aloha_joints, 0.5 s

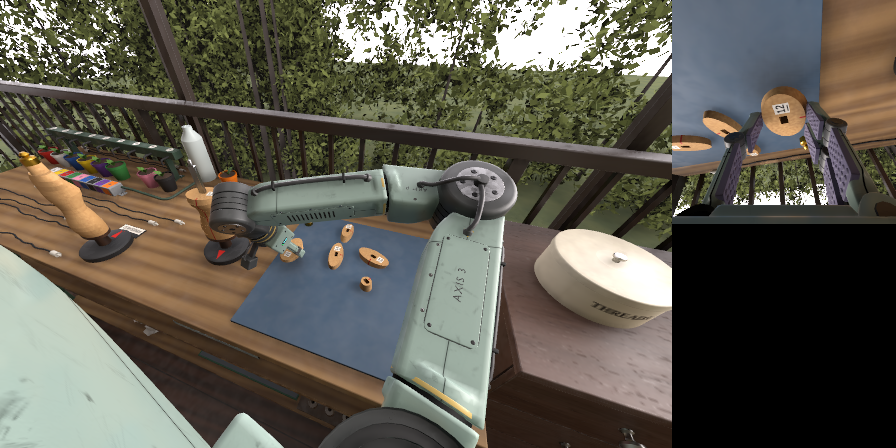R joints 1 108 -85 125 80 -96 124, 521 366 62, 50 8 -86, -1 100 9, 50. Torso joints 568. Base. Camera 228 44 506, 64 40 -66, 53 -85 0
[0.022, 1.893, -1.482, 2.177, 1.401, -1.680, 2.168, 0.41, 0.568, 0.000, 0.000, 0.000]

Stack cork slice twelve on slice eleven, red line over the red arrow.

[0.087, 1.927, -1.196, 2.069, 1.542, -1.606, 1.539, 0.37, 0.568, 0.000, 0.000, 0.000]
